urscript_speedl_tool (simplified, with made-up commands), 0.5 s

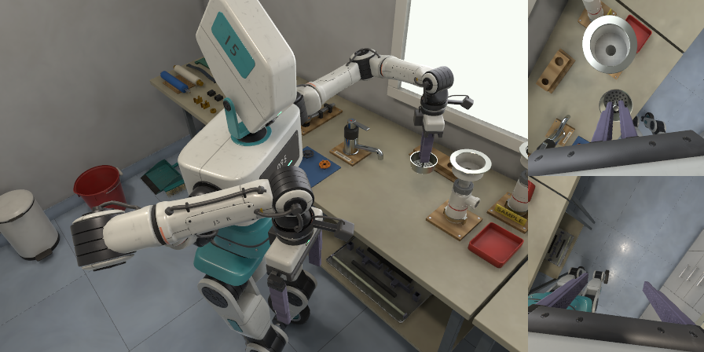R -10 702 454, 0 100 0, -49 0 -87, 128. L 392 854 979, 0 100 -1, -15 -1 -99, 14. Base. Camera 1133, -8 67 74, 99 11 0

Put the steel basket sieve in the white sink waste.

right: speedl(in_tool([0.000, 0.000, 0.000, 0.00, 0.00, 0.00]), a=5)
right: rq_move(0)
left: speedl(in_tool([0.162, 0.008, -0.106, -0.01, 0.00, -0.02]), a=5)
left: rq_move(236)
set_base([0.000, 0.000, 0.000])
